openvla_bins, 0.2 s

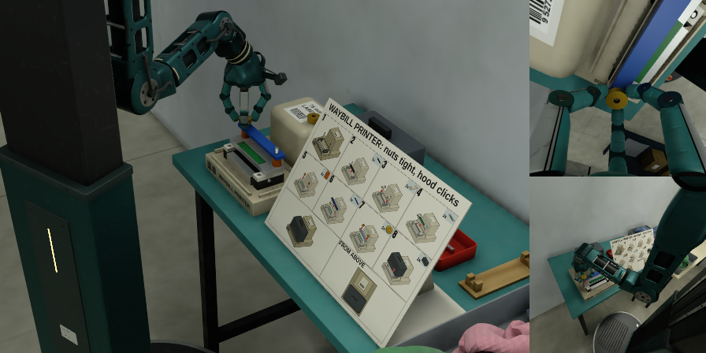R -45 -133 1758, -1 84 54, -87 26 -42, 29, tips 0 -24 153, 18 11 153, -21 12 153. Base. Camera 994, 0 -83 -55

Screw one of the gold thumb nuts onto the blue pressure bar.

128 128 128 128 132 129 43 128 128 127 127 127 128 131 127 127 128 128 128
